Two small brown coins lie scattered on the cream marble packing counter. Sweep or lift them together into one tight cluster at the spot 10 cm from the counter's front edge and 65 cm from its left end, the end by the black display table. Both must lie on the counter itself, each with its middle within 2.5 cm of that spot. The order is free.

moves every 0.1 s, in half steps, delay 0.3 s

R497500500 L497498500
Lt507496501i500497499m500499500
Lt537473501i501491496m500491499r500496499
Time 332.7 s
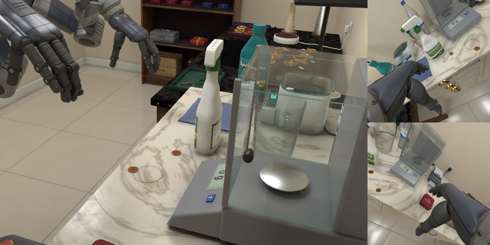C526 R447553389500600500595500468096t515488623i521606624m504606625r487607622l472604602e407564435 L468579494500600500405500532096t515512623i521394624m504394625r487393622l472396602e423572564

Lt557443487i503475486m500478495r498487495l497496497
Lt549419466i505470479m500462483r496472485l494491493
Lt509414453i504473478m500465479r496470480l490484486
Lt486440464l491484485
Lt481469481i501495495l495492492
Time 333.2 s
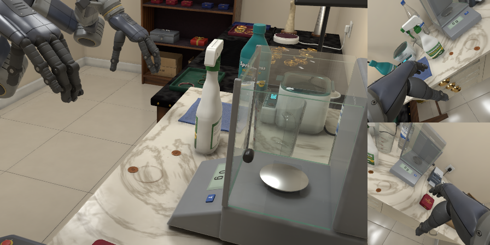C526 R447554389500600500595500468096t515488623i521606624m504606625r487607622l472604602e407564435 L468579494500600500405500532088t553487623i522384620m504383624r487388620l471395602e423572564

Lt490491494i499500500m501500500l498498497
Lt495506506i493523517m500522515r500510509l499501501
Lt493521512i490557525m500576517r502552520l502523513
Lt483535512i494578518m501600481r505591497l510562506
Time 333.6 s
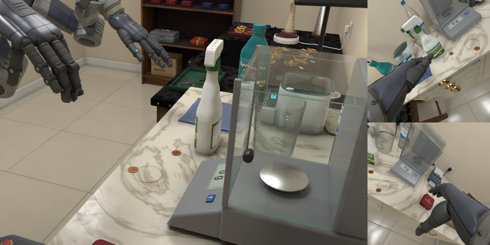C526 R447554389500600500595500468096t515488623i521606624m504606625r487607622l472604602e407564435 L468579494500600500405500532031t563401576i526361602m504348604r483358601l462380590e423572564

Lt471543501i498560504m502576454r506584458l515575477
Lt472536494i500528497m502531457r506545448l511550456
Lt481523493
Lt491510496i500503499m500501495l503501485
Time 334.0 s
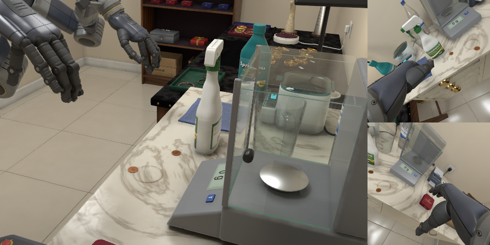C526 R447554389500600500595500468096t515488623i521606624m504606625r487607622l472604602e407564435 L468579494500600500405500532000t551418588i516418629m504426618r484415619l466411605e423572564

Lt496504498i501504499m500500498r500500497l501500495
L504504489498502494500i501504499
L512514477494506487500i501504499l500500499
L524524460491508479500i500504499
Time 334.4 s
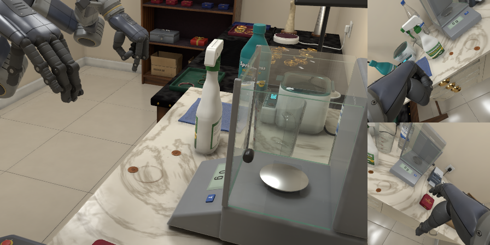C526 R447554389500600500595500468096t515488623i521606624m504606625r487607622l472604602e407564435 L468579494500600500405500532000t524453582i516446626m506457576r490460568l477461562e423572564

L536534447488508476500
L544542435487510475500i499500500
L548544429487512472500i500499500e480536475
L548546426487512472500e481534474
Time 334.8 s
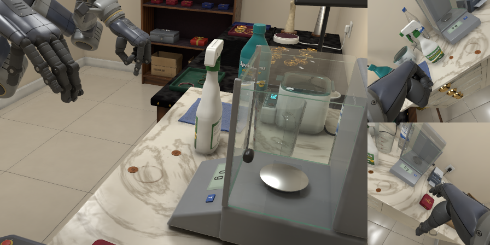C526 R447554389500600500595500468096t515488623i521606624m504606625r487607622l472604602e407564435 L472582489509600496407510535000t521455581i517452625m506456575r490460566l478462559e421576563

L549548428486512470500e482534468
L549550428484510472500e482536466
R497498500 L548554429484510472500i500498501e484534462
L544556437487510472500
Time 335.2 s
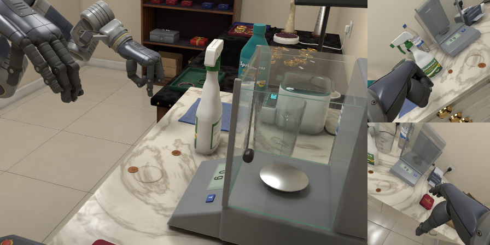C526 R447554389500600500595500468096t515488623i521606624m504606625r487607622l472604602e407564435 L482590476524596487413528540000t521456580i517453624m506456575r490460566l478462559e417584558

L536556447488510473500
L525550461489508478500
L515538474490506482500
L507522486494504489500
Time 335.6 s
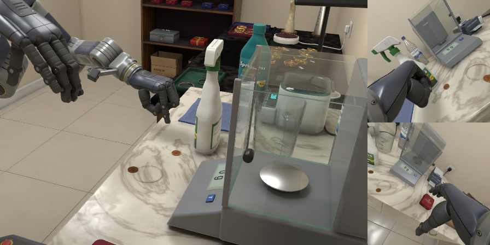C526 R447554389500600500595500468096t515488623i521606624m504606625r487607622l472604602e407564435 L495603459543586473425551543000t521456580i518453624m506456575r490460566l478462559e413591550

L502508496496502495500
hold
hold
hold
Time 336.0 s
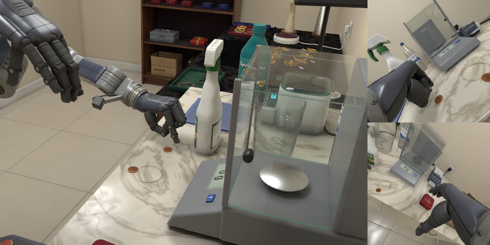C526 R447554389500600500595500468096t515488623i521606624m504606625r487607622l472604602e407564435 L499612452552578466435562543000t521456580i518452625m506456575r490460566l478462559e408597543

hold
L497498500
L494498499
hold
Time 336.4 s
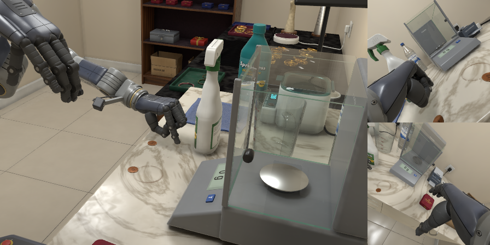C526 R447553389500600500595500468096t515488623i521606624m504606625r487607622l472604602e407564435 L500612452553578465435563543000t521456580i518452625m506456575r490460566l478462559e408597543

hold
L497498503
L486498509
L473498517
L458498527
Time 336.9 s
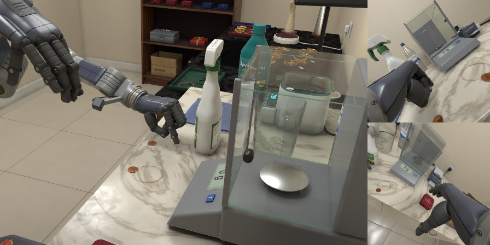C526 R447553389500600500595500468096t515488623i521606624m504606625r487607622l472604602e407564435 L499612452553578465435563543000t521456580i518452625m506456575r490460566l478462559e407597543

L448498535
L448498535
L453496531
L464498522e472500523
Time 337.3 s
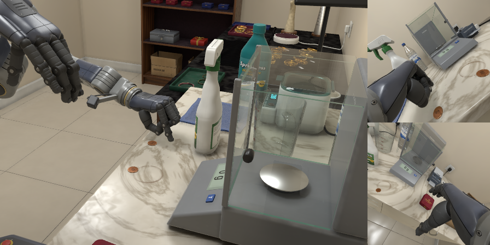C526 R447554389500600500595500468096t515488623i521606624m504606625r487607622l472604602e407564435 L494611456553578465435563542000t521456580i518452625m506456575r490460566l478462559e401599546

L476500515e484496518
L486500509e492498509
Le500500503
hold
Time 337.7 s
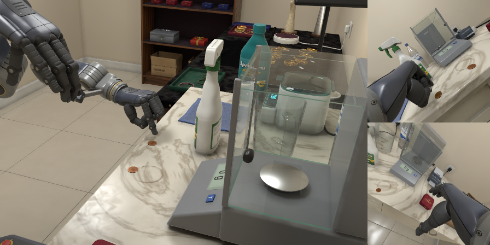C526 R446553389500600500595500468096t515488623i521606624m504606625r487607622l472604602e407564435 L485611462553577465435563542000t521456580i518452625m506456575r490460566l478462559e390601551

hold
L497512500
L499526498
L499530498
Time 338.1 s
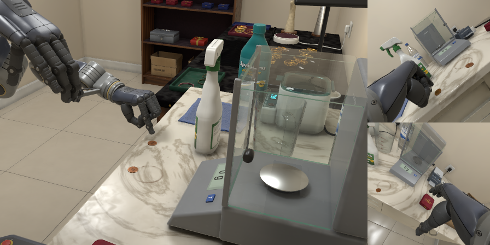C526 R447554389500600500595500468096t515488623i521606624m504606625r487607622l472604602e407564435 L483611463553578465435563542000t521456580i518452625m506456575r490460566l478462559e389601552

L497526500
L498522501
L497514500
L498508501
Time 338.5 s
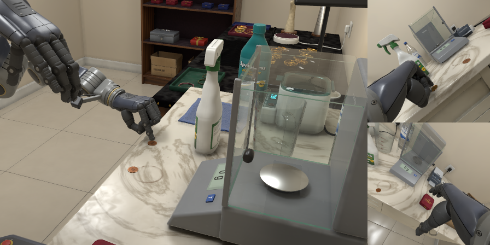C526 R447553389500600500595500468096t515488623i521606624m504606625r487607622l472604602e407564435 L483616463553578465435563542000t521456580i518452625m506456575r490460566l478462559e387602550

hold
Li500502499
hold
L499506498
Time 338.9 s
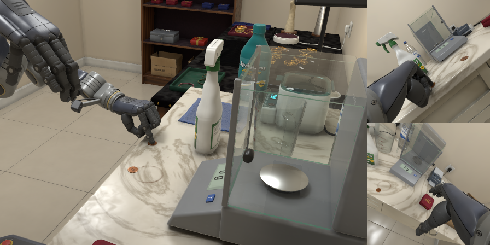C526 R446553389500600500595500468096t515488623i521606624m504606625r487607622l472604602e407564435 L483618463553577465435564542000t521456580i517451625m506456575r490460566l478462559e385603549

L498506488i499500500
L498504473i499499500
L497504453
L497504437i500501500
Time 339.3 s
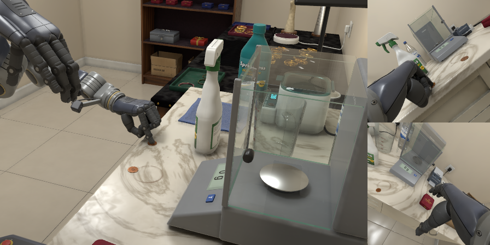C526 R446554389500600500595500468096t515488623i521606624m504606625r487607622l472604602e407564435 L483618463553577465435564542000t521456580i517452624m506456575r490460566l478462559e386603549

L496506423i499499500
L495506413
L496504410i500501500
L497504409e561484455
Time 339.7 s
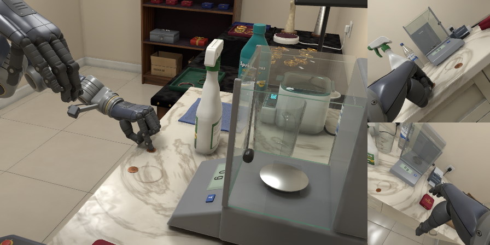C526 R447553389500600500595500468096t515488623i521606624m504606625r487607622l472604602e407564435 L483618452553577465435563543000t521456580i517452625m506456575r490460566l478462559e388605542

L496502407i500503499
L496502407i500503499
L496502407i500503499
L497502412i500502499
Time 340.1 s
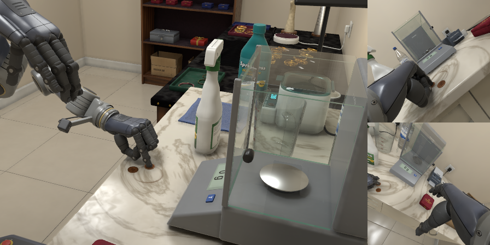C526 R446553389500600500595500468096t515488623i521606624m504606625r487607622l472604602e407564435 L483618433553578465435563543000t521456580i517450625m506456575r490460566l478462559e397604531

L496502420i500503499
L496502433
L496502451i500501500
L496504467i500504499
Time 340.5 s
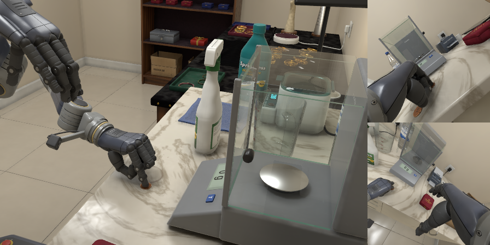C526 R446553389500600500595500468096t515488623i521606624m504606625r487607622l472604602e407564435 L483618417553578465435563543000t521456580i517451625m506456575r490460566l478462559e408598519

L496504483
Li501505498
Li501505498
Li501505498
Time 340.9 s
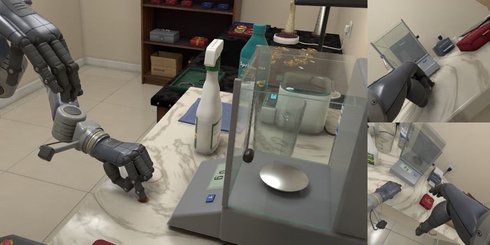C526 R446554389500600500595500468096t515488623i521606624m504606625r487607622l472604602e407564435 L482618405553577465435563543000t521456580i517450625m506456575r490460566l478462559e412594509

L498502501i500503499
L502492499
L503480497
L499468506500502500500i500504499
L491464520500504500500i500501500e506502526
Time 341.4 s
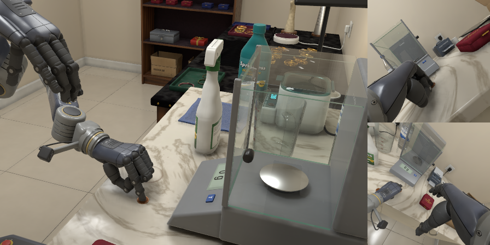C526 R446554389500600500595500468096t515488623i521606624m504606625r487607622l472604602e407564435 L482618405553577465435563543000t521456580i517451625m506456575r490460566l478462559e413594509

L482474544500508500500i500499500
L478482565500510500500i500498501
L476490577500512500500
L476496580500512500500
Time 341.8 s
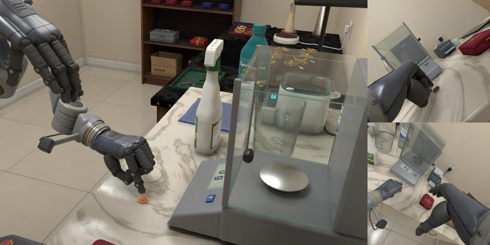C526 R447554389500600500595500468096t515488623i521606624m504606625r487607622l472604602e407564435 L482613406552578465436563544000t521456580i518454624m506456575r490460566l478462559e414594511

L479500572500512500500
L483502561500512500500e473510559
L486502546500510500500e486502548
L490500532500508500500
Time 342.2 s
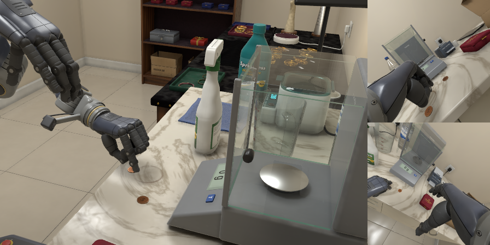C526 R446553389500600500595500468096t515488623i521606624m504606625r487607622l472604602e407564435 L477611421549578460440563549000t521456580i517452625m506456575r490460566l478462559e406600526

L493500516
hold
hold
hold
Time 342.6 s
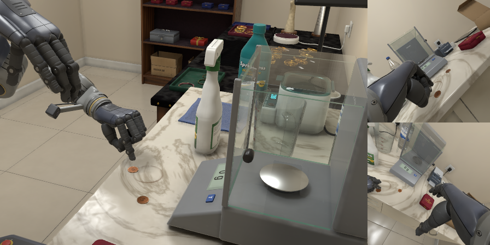C526 R447553389500600500595500468096t515488623i521606624m504606625r487607622l472604602e407564435 L475611432546577456444563553000t521456580i518452625m506456575r490460566l478462559e401602537

L499512498
L497526500
L497530500
L498528501
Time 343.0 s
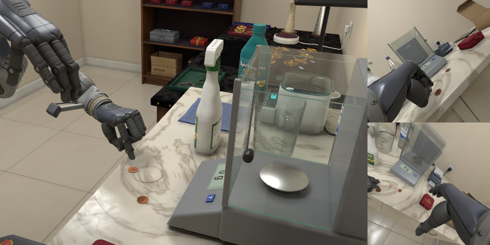C526 R447554389500600500595500468096t515488623i521606624m504606625r487607622l472604602e407564435 L474611432546577456444563553000t521456580i518452625m506456575r490460566l478462559e400602537

L498522501
L498514501
hold
L498506501
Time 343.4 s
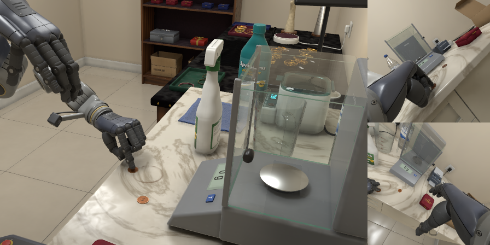C526 R447553389500600500595500468096t515488623i521606624m504606625r487607622l472604602e407564435 L474617432546578456444563553000t521456580i518452625m506456575r490460566l478462559e397603536

hold
Li500502499
L500506497
L504504486i500503499
L508504472i500504499
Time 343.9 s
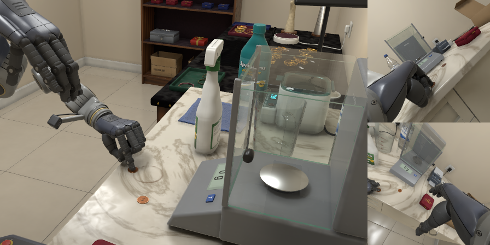C526 R446553389500600500595500468096t515488623i521606624m504606625r487607622l472604602e407564435 L474618432546577456444564553000t521456580i517451625m506456575r490460566l478462559e396603536

L513506453i500505499
L517506439i500503499
L516506435
L516506438
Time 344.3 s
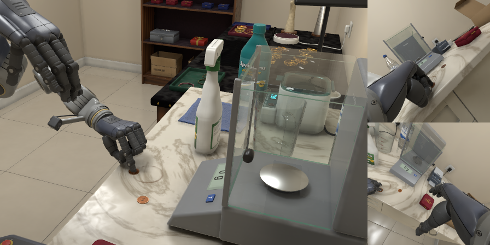C526 R446553389500600500595500468096t515488623i521606624m504606625r487607622l472604602e407564435 L475618429546577456444564553000t521456580i517451625m506456575r490460566l478462559e398603533

L512506449i499500500
L508506462
L503506482
hold
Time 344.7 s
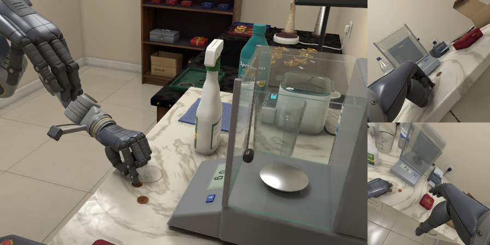C526 R446553389500600500595500468096t515488623i521606624m504606625r487607622l472604602e407564435 L479618416546577456444563553000t521456580i517453624m506456575r490460566l478462559e406600523

Li500502499
L498504501
L500502500
L503492497i500501500
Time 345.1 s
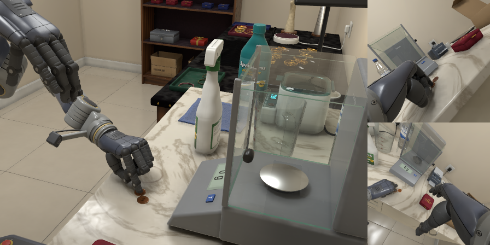C526 R446554389500600500595500468096t515488623i521606624m504606625r487607622l472604602e407564435 L480618411546577456444563553000t521456580i517451625m506456575r490460566l478462559e408599519

L505480496
L502466499i500501500e524486504
L494456505e522486511
L484446516e515492518
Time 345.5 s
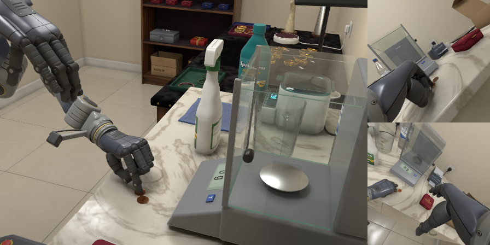C526 R446554389500600500595500468096t515488623i521606624m504606625r487607622l472604602e407564435 L480618411546577456444563553000t521456580i517451625m506456575r490460566l478462559e409598518

L474440525
L464438535
L458440543
L456448544
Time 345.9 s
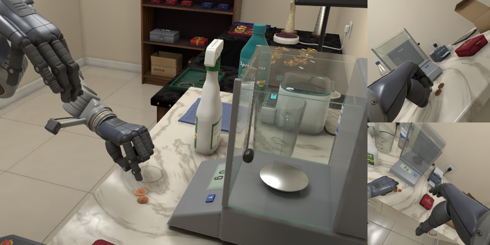C526 R447554389500600500595500468096t515488623i521606624m504606625r487607622l472604602e407564435 L480609412546578457444563553000t521456580i517452625m506456575r490460566l478462559e413596521

L459458542
L467470532
L477478522
L486488511
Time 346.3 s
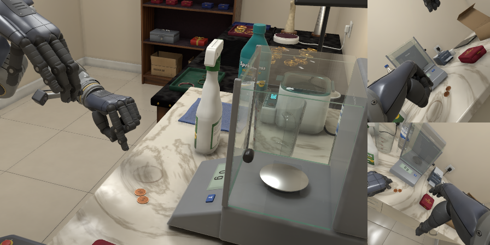C526 R447553389500600500595500468096t515488623i521606624m504606625r487607622l472604602e407564435 L473598419546577456444563553000t521456580i517452624m506456575r490460566l478462559e410598528

Le507496505
hold
hold
Li500499500
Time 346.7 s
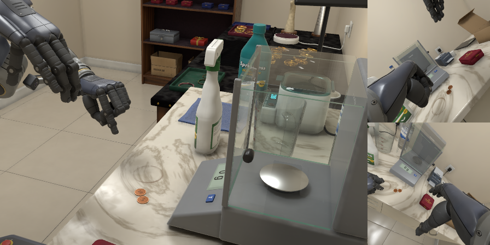C526 R447553389500600500595500468096t515488623i521606624m504606625r487607622l472604602e407564435 L467591426546577456444563553000t521456580i517452624m506456575r490460566l478462559e406600531

L498498501t500500508i499491503m500500504r500500501
Lt498507527i499475504m499497520r500502513l501501506
Lt496530542i501454503m498476542r498488541l500499527
Lt495548534i503456500m498445544r497456552l497475546
Lt496547515i504466496m499449527r497439539l493440537
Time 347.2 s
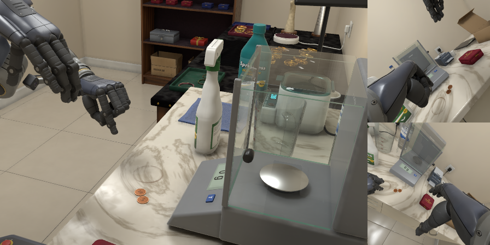C526 R447554389500600500595500468096t515488623i521606624m504606625r487607622l472604602e407564435 L467592426546578457444563553000t521456582i517452625m506457575r490460566l478462559e407599532

Li503482496m500467507r500452514l494438514
Lt499513498m500483500r501476501l499464497
Lr500488498l500486494
hold
